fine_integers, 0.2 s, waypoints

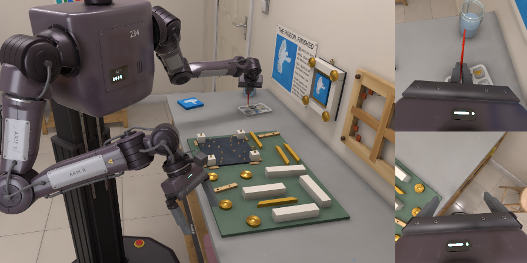R 440 -95 144, 50 0 -87, 0 -100 0, 110. L 104 845 86, -31 53 -79, 87 50 0, 4. Base. Camera 792 -640 725, -49 73 -47, 83 56 1
44035,-9455,14418,-30363,56,-8045,11000,10428,84512,8606,-12688,-21928,-4358,439,0,0,0

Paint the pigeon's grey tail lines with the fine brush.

44014,-9448,14468,-30361,53,-8053,11000,7586,83666,9634,-13969,-21712,-4500,668,-6,-6,1
